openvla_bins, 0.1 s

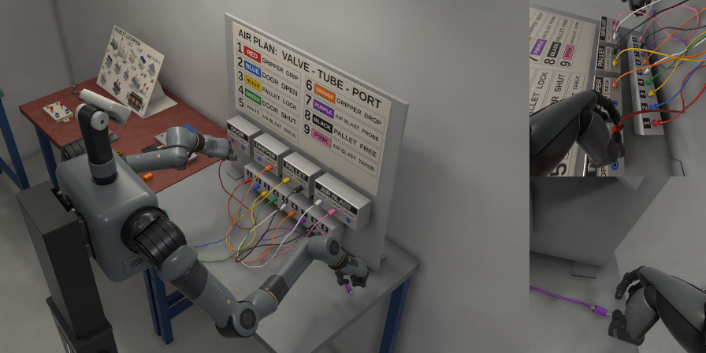R 275 336 1854, 0 77 64, 99 -8 10, 8, tips 17 29 108, 25 63 109, 6 44 75, -13 40 67. L -134 -71 2066, 26 16 95, -96 -3 27, 1, tips 15 -33 107, 25 -56 109, 6 -45 63, -14 -43 56. Base. Camera 1485, 0 -77 -63

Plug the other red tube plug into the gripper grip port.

128 128 128 128 128 128 20 128 128 128 128 128 128 128 128 128 128 128 128 140 131 118 126 144 142 0 128 128 128 128 128 128 128 128 128 128 128 128 128 128 128
